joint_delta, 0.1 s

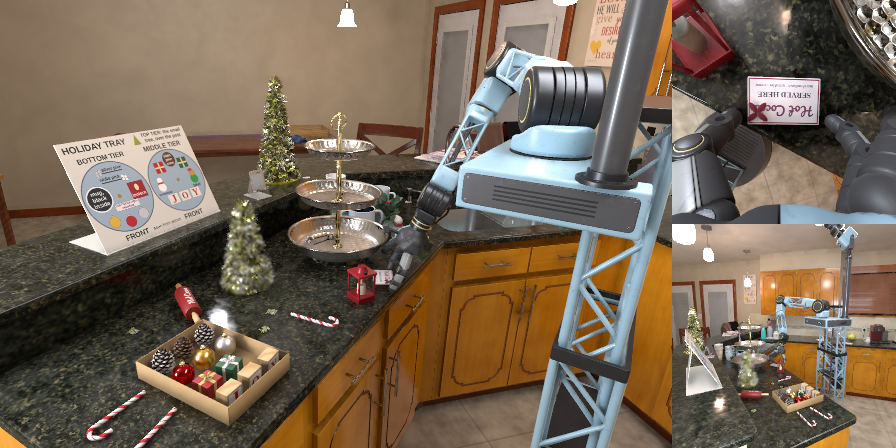R joints 66 79 30 130 14 -30 -13, 472 -140 25, 35 18 -92, 50 -86 2, 115, tips 0 -70 176, 30 125 156, 0 68 178, -30 125 157. Torso joints 877. Base. Camera -94 1044 681, 52 -78 -35, -83 -56 1

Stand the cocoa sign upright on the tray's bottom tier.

R500499500501500500500486t500508500i500500500m500492500r500500500 B500500500
